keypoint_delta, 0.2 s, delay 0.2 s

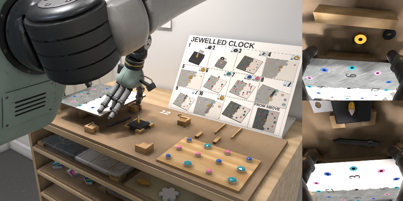R -86 389 947, -20 97 16, -61 0 -79, 106, tips 0 -63 146, 23 100 132, 0 61 147, -23 100 132. L -284 387 1093, 21 97 -15, 58 0 81, 106, tips 0 63 145, 23 -101 131, 0 -61 147, -23 -101 131. Base. Camera 465, 0 36 93, 100 1 0

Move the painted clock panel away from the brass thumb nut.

R556498459501500504497500496t500499499i500503497m500501500r500503497 L560499456499500494503500502t500500500i500498498m500500499r500498498 B500500500
